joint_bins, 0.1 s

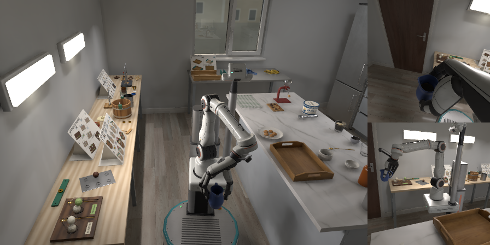R joints -22 -4 105 -73 95 101, 570 20 372, 40 -2 -92, -2 -100 1, 63, tips 21 25 176, 29 109 178, 5 110 178, -18 103 173, -39 125 155. Torso joints 472. Base. Camera 1471 -117 1242, -88 -2 -47, -4 100 1

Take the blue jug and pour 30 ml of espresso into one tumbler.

128 128 128 128 128 128 91 128 128 128 128 128 128 128 128 128 128 128 128 128 128 128 128 142 128 118
